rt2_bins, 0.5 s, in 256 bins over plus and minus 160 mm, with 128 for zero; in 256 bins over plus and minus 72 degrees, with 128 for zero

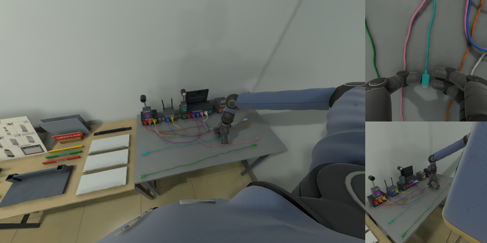R 570 -421 789, -3 -4 -100, 100 1 -3, 21, tips 0 -23 158, 15 21 160, -15 21 160. Base. Head -12 50. Camera 131 -25 1617, 62 -13 -77, -21 -98 0

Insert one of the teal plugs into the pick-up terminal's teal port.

0 128 129 123 128 128 128 233 128 127 128 128 124 128 128 128 127 128 128 128 128 128
